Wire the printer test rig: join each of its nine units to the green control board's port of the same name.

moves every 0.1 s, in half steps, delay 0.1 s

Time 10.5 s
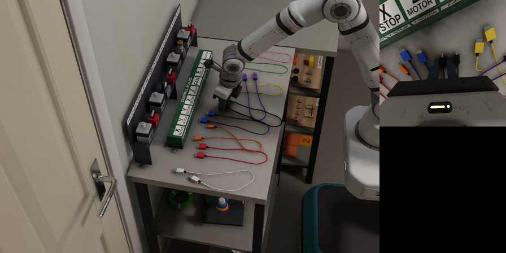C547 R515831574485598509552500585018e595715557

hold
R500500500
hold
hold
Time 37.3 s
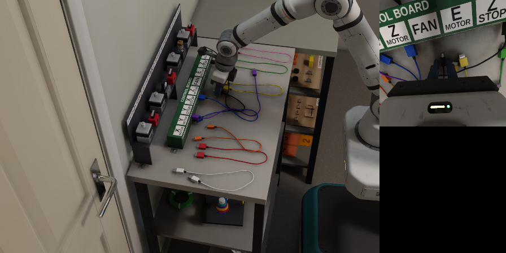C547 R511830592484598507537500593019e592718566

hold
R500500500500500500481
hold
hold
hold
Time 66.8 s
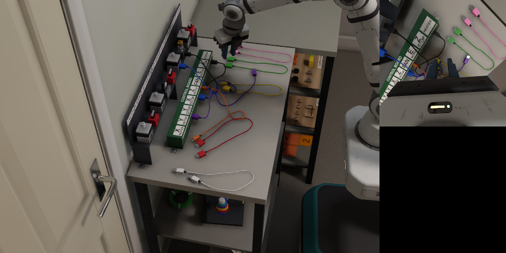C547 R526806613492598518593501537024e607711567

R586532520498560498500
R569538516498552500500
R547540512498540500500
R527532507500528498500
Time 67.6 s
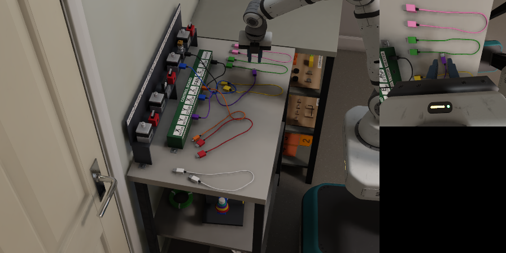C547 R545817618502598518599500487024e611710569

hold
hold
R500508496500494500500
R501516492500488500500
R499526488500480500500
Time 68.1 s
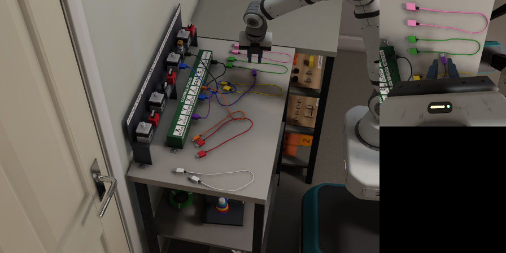C547 R545818617502598518600500491024e610710569

R500534486500476502500
R499544488500484502500
R501548494500494500500
R498540498
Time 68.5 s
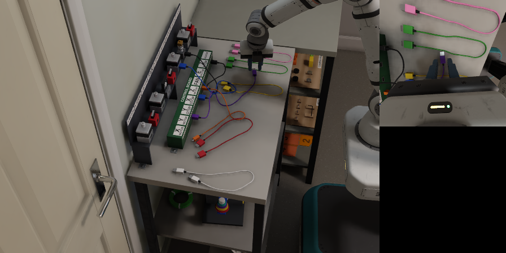C547 R545827615499598518600501502024e608711570

R500526500
R502512500
R502504500
hold
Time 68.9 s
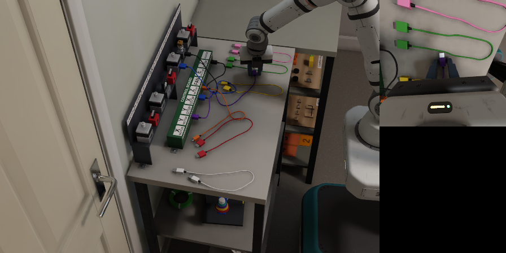C547 R545831615499598518600500502024e606712571

R500498500500500500476
hold
hold
hold
hold
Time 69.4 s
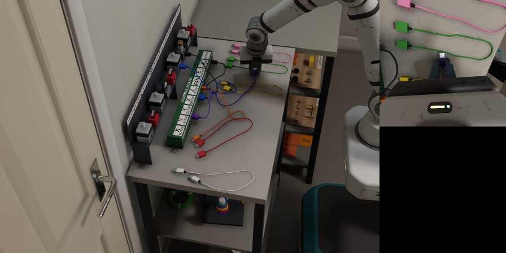C547 R545830615499598518600500502013e606712571

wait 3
R500484500
R500466500500496500500
R498442496500484500500
R495428489500470500500
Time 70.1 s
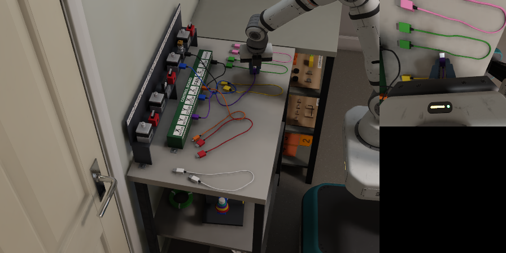C547 R545826615499598518600500504013e609710569

R482428462500458500500
R470440434502454500500
R460452417502454500500
R458458412500454500500
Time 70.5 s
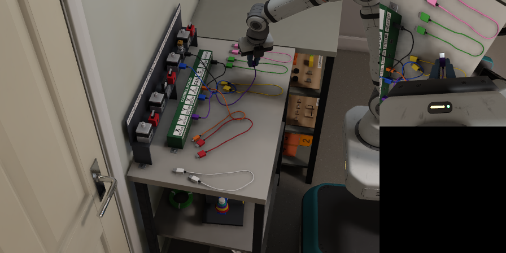C547 R540812606494598518594500533013e616707561

R456462412500454500500
R449466417500454502500
R431476439500454502500
R412488463498452500500
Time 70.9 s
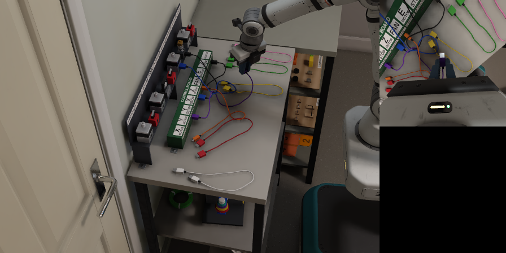C547 R531804588488598515578500562013e616706557

R397498482500454500500
R394502491500454502500
R394504495500456502500
R394504497500456502500
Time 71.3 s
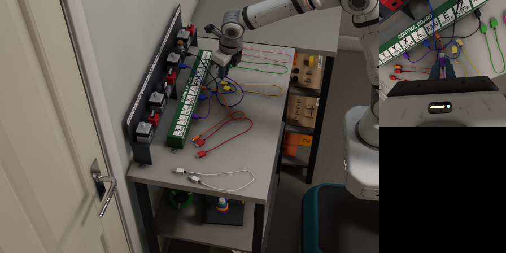C547 R510804584484598510553500585013e600713559

R400506496502458502500
R412504498502462502500
R429506502500474502500
R445510506500488502500
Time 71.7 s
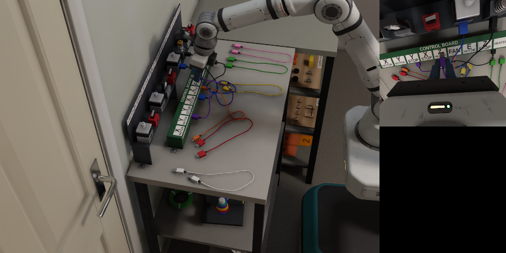C547 R490805583481598506527500596013e586722562

R463512508500496502500
R475510505
R488506503
hold
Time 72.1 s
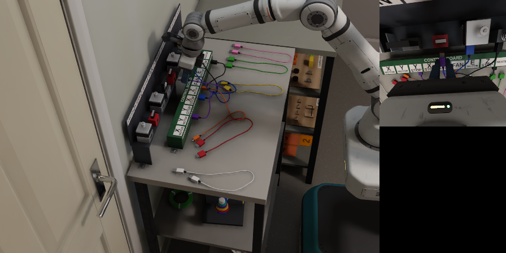C547 R482807585480598505524500597013e581726563

hold
hold
R498500502
R494498503
R490500503
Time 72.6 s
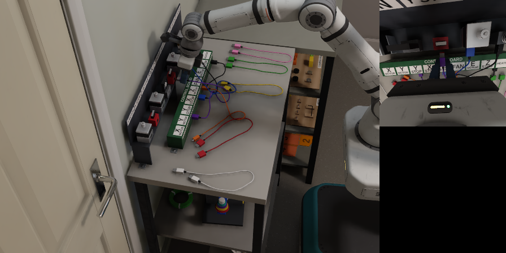C547 R482807585480598505524500597013e580726563

R490500503
R490498503
R490498503
R488500503502500502500
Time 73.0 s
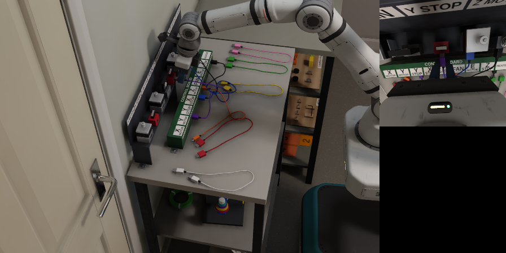C547 R480807585480598505524500597013e578728564

R485500504
R485500504
R483500504500500504500
R479500506
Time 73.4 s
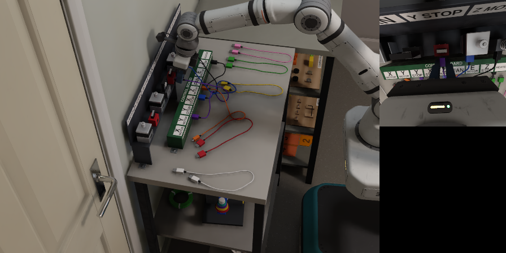C547 R478807585481598505524500597013e577729564

R477500507501500506500
R473500507
R475500507
R477500505
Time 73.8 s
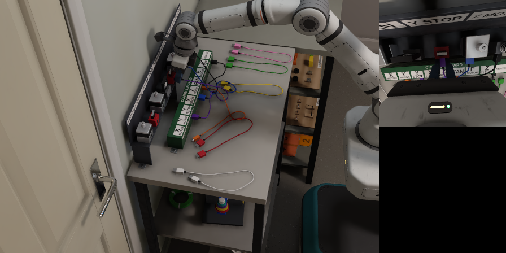C547 R477807586481598505524500597013e576731564

hold
hold
R487500505501500506500
R496500502502500504500
R502500500500500502500
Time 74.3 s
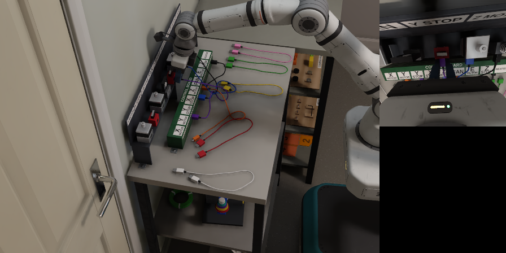C547 R477807586481598505524500597013e576730564

R504498498500500500500
R506498499
hold
hold
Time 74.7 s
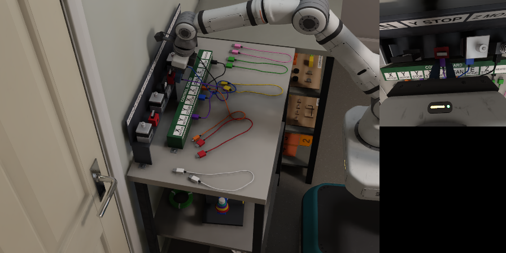C547 R477807586480598505523500597013e577729564

R502498500500500500500
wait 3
R500498500
hold
hold
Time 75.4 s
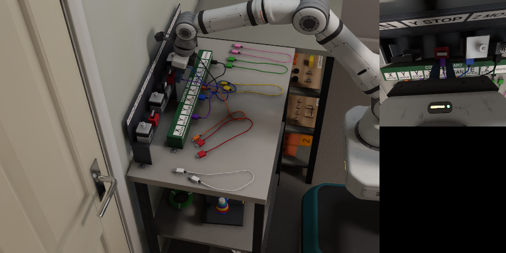C547 R477807586480598505523500597013e577729564

hold
R500500500500500500510
hold
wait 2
R502496500
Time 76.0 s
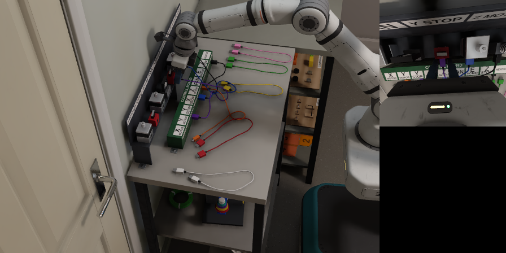C547 R477807586480598505523500597023e577730564

R502482498
R503470492
R502470466
R499478437500498500500
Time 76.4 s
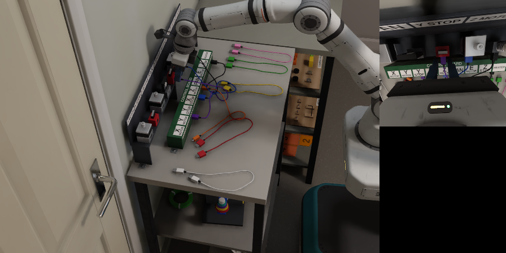C547 R478802583480598505524500597023e578728563

R498488411500496498500
R498496399
R499498393498498498500
R497498391498496500500
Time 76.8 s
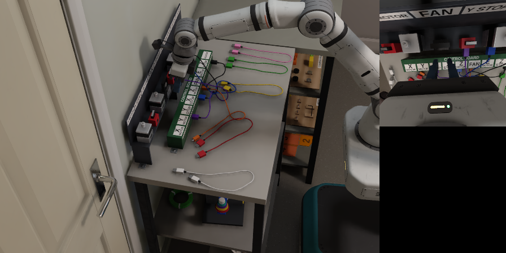C547 R477801563481598504522500598023e579726554

R497500393
R497502393500498500500
R499504393500498498500
R498510395500496498500
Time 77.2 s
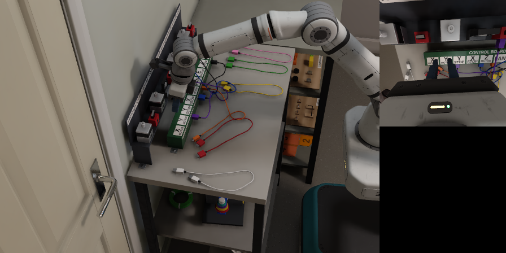C547 R477801541481598504520500598023e578727545

R498520395
R498528397498496500500
R496532397
R497534405498498498500
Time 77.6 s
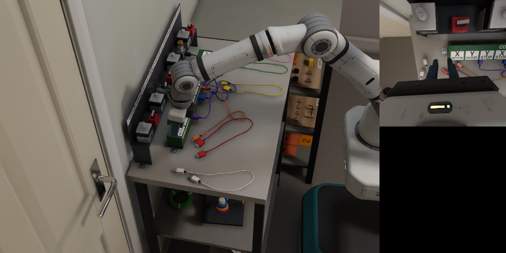C547 R476806520482598503517500599023e576730536

R498542419500498498500
R499546441500496500500
R500536464
R500522480
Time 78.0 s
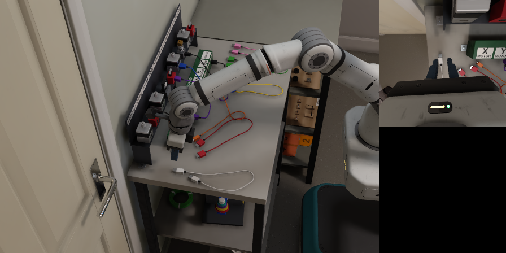C547 R476815506482598503515500599023e573735529

R501510492
R500504498
hold
hold
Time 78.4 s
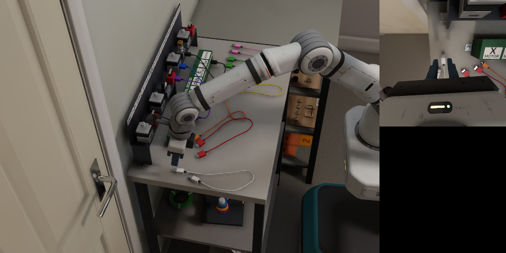C547 R476816505482598503515500599023e572735529

R506510501
R512522499
R518536498500502500500
R516546498
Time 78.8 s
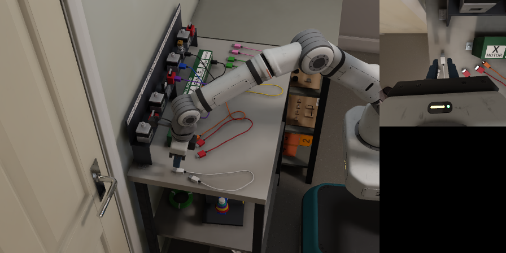C547 R478821505482598503516500599023e573735528

R510546499
R504538498
R502528500
R502518500
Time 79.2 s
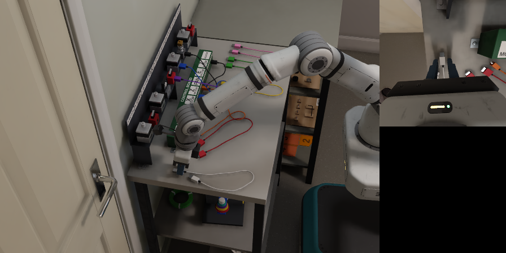C547 R480829505482598503516500599023e572736528

R500508500
hold
R500500500500500500477
hold
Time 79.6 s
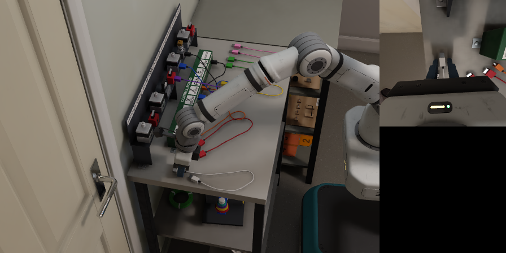C547 R480830505482598503516500599023e571737528

hold
hold
hold
hold
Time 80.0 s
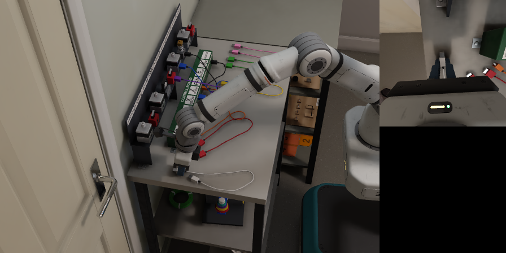C547 R480830505482598503516500599013e571737528

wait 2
R500482500
R500462502
R501436506500502500500
R506424517
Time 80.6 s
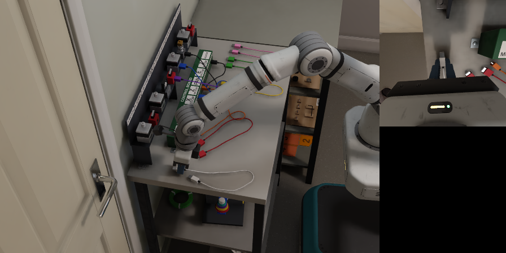C547 R480825505482598503516500599013e573734528

R518440550500504500500
R528468584500504500500
R536490605500504500500
R536496607
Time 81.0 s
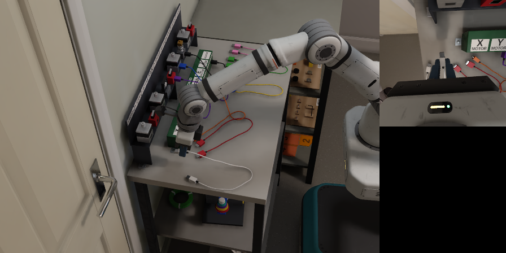C547 R484815518482598503519500598013e580726536

R538500607500504500500
R538500607
R538500607502504500500
R536498605
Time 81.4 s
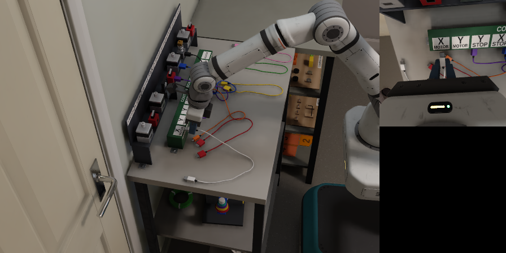C547 R491815540482598503521501598013e587720546

R536500605502504500500
R534502601
R528508586
R519516565500502500500
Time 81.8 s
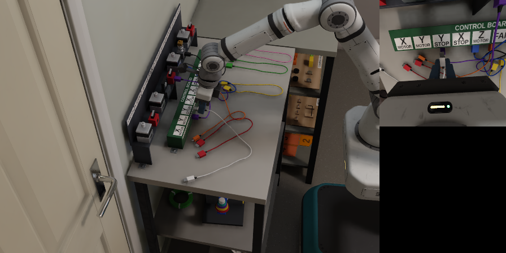C547 R498815561482598504523500597013e592717554

R510532537
R500542516
R498540504
R496530502
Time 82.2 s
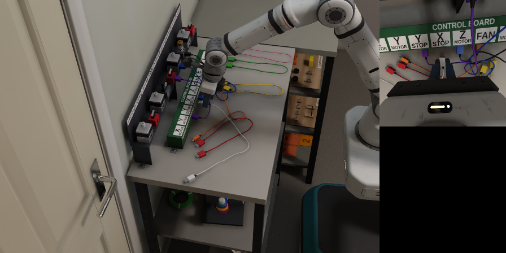C547 R500822568482598504524500597013e589719556

R498516500
hold
hold
hold
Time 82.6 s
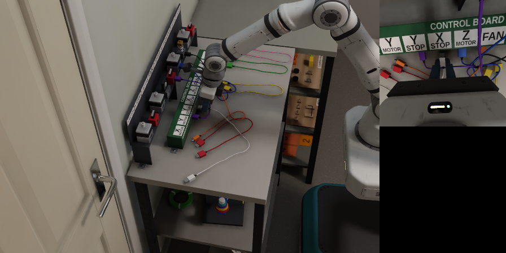C547 R499825568482598504524500597013e588719556

R496498502
R492498503
R489500505
R490500503
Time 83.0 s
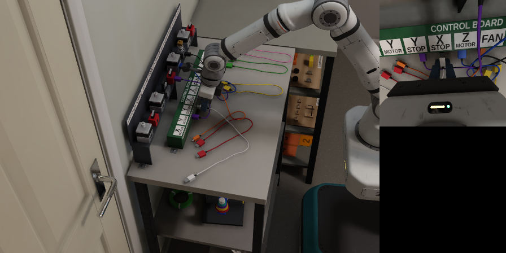C547 R498825569482598504524500597013e587720556

R490500503
R490498503502500502500
R488500503
R485500504
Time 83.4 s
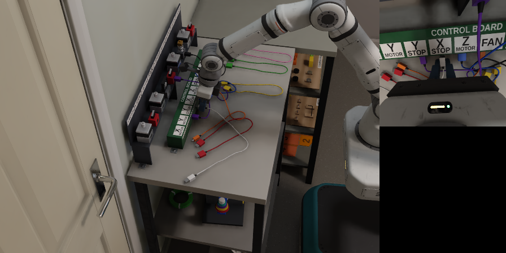C547 R497825569482598505524500597013e586721557

R483500506
R479500506502500504500
R479500506501500506500
R475500507
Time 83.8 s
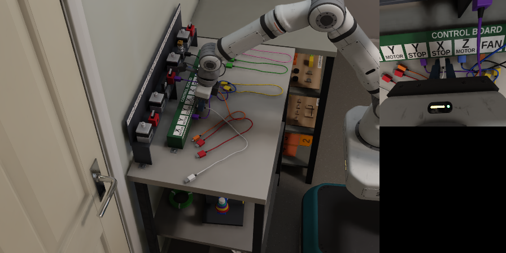C547 R496825569482598505524500597013e585722557

R471500507
R469500508
R469500508
hold
